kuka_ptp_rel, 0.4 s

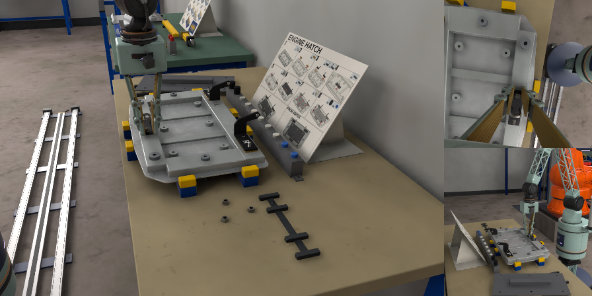R joints -17 23 131 1 26 -74, 544 163 89, 0 1 -100, -100 0 0, 22. Torso joints 22. Camera 468 -841 558, 24 84 -48, 96 -28 0

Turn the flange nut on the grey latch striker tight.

PTP_REL {A1 -2.27, A2 0.11, A3 -0.18, A4 0.06, A5 0.06, A6 2.22}
